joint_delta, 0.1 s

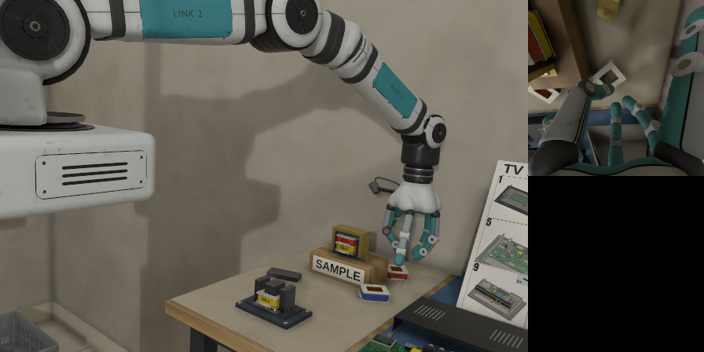R joints 13 73 47 0 60 43, 762 -160 58, 0 0 -100, 55 -83 0, 20, tips 0 -18 147, 113 -37 129, 10 15 147, -11 15 147, -109 -35 133. Torso joints 749. Base. Camera -153 -565 360, 73 66 -17, 68 -73 6

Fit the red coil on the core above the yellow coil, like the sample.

R498519498500479482501t500500500i500500499m500500500r500500500l498499498
